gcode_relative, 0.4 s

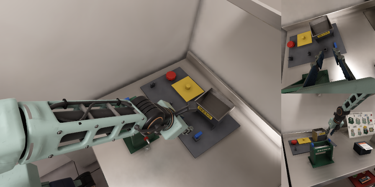R 632 -12 153, 57 1 -82, 2 -100 0, 38. Base. Camera 385 -168 723, 26 50 -83, 86 -50 -3

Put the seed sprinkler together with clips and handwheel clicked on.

G91 G1 X37.4 Y-34.8 Z-39.7 A-0.1 B1.2 C0.0 S38.0
